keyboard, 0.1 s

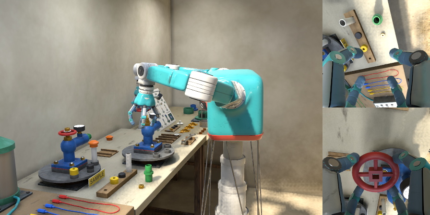R -110 366 1890, 0 100 0, 51 0 -86, 72, tips 0 -44 123, 43 0 123, 0 41 123, -42 0 123. L -83 330 1399, -14 99 2, 99 14 8, 62, tips 0 38 123, 37 0 123, 0 -38 123, -38 0 123. Base. Camera 605, 0 19 98, 100 2 0

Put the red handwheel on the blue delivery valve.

R> d6 r10 s26 e1 x15 L> x1
